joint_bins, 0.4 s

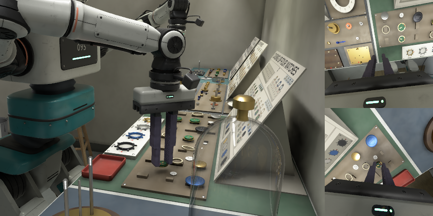R joints 119 39 -120 95 -69 78 -87, 488 -220 32, 0 0 -100, -71 -70 0, 21. L joints 127 63 -101 115 114 -103 57, 370 291 143, 0 0 -100, 8 -100 0, 23. Torso joints 268. Base. Camera 675 -837 332, -29 92 -27, 95 31 4

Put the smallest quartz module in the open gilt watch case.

132 106 138 145 136 124 151 21 128 128 128 128 128 128 128 47 129 128 128 128
